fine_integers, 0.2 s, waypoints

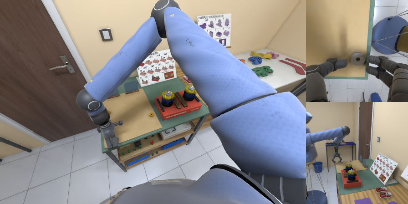R 470 164 795, 0 0 -100, -99 -13 0, 47, tips 0 -36 159, 15 34 160, -15 35 160. Head -12 47. Camera 135 -18 1452, 66 -14 -73, -21 -98 0
46953,16447,79458,-23594,20736,13,4746,0,-3551,15872,1517,3435,16011,-1517,3455,16025,-2088,8188

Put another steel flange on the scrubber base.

46907,16441,79249,-23564,20720,17,4789,0,-3567,15872,1517,3509,16044,-1517,3483,16035,-2093,8188
